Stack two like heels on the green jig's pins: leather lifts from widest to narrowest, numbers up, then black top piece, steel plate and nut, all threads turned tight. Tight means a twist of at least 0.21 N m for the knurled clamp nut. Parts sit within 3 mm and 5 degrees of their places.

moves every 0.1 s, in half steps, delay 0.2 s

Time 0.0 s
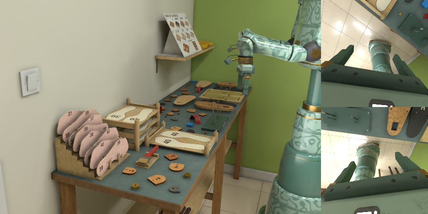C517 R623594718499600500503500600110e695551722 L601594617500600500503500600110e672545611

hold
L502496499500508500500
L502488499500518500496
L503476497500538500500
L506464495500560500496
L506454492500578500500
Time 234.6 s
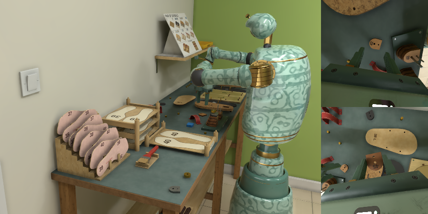C517 R564620776456590500500500600044e656583799 L569642725500600499564499423056e555586655

hold
L500504500
L502512499
L504528499
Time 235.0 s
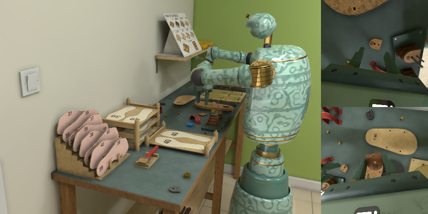C517 R564620776456590500500500600044e656583799 L569643726500600500564500423056e554586655

L504544499
L504552499501498502500
L506554498
L506548498
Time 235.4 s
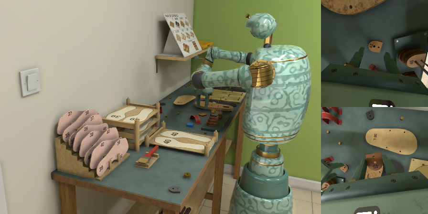C517 R564620776456590500500500600044e656583799 L569650725500600500564500423056e555590655

L503536500
L500526500
L502518499
L502510499500500500460
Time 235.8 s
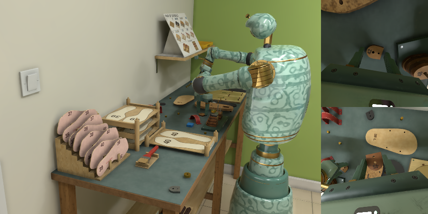C517 R564620776456590500500500600044e656583799 L570658725500600500565500424056e557596655

L500504500500500500460
L500500500500500500460
L500500500500500500490
R502500496502496496500 L500498500500500500490
R506500485505488493500 L500492500500500500490
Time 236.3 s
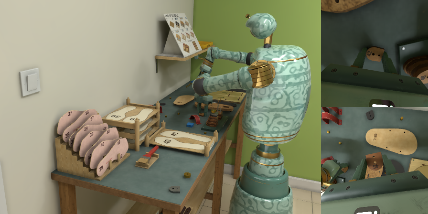C517 R564620776456590500500500600044e656583799 L570661725500600500564500424043e558597655

R511502470509474489500 L500478497
R520504452514456486500 L499460493
R525506437519442482500 L492442481
R528506427519430479500 L482430463
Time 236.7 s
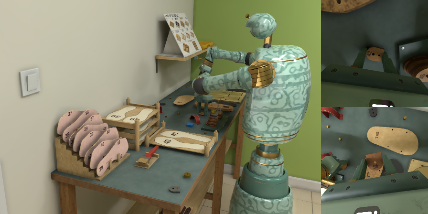C517 R565620774459591499494498600044e654583799 L570660725500600500564500424043e557596654

R528506422518424477500 L471424441
R528506422515420477500 L460422418
R529506423510420478500 L454424405
R531506422507418481500 L451428398e456456398
